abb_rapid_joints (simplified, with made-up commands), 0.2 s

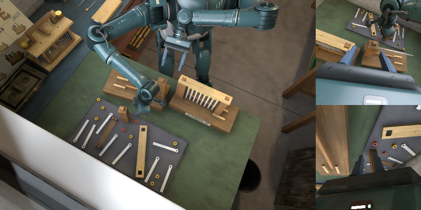R joints 113 61 -122 104 -96 89 -44, 443 -392 945, -2 -32 -95, 100 -10 1, 28. L joints 118 -11 -89 109 -115 78 -82, 326 -203 1100, 63 -40 -66, -52 -86 2, 68. Torso joints 382. Base. Camera 825 -390 1907, -37 10 -92, 22 98 1
T_ROB_R: MoveAbsJ [112.7,61.1,-121.8,103.6,-96.0,89.0,-44.0], v10, fine, tool0;
T_ROB_R: g_MoveTo 27.7;
T_ROB_L: MoveAbsJ [118.3,-11.2,-89.4,109.1,-114.7,77.8,-81.5], v10, fine, tool0;
T_ROB_L: g_MoveTo 67.5;
Set_torso [382.1];
Set_base [0.0,0.0,0.0];

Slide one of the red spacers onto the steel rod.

T_ROB_R: MoveAbsJ [109.0,55.9,-124.3,99.7,-102.0,88.2,-44.5], v200, fine, tool0;
Set_base [0.0,0.1,0.0];
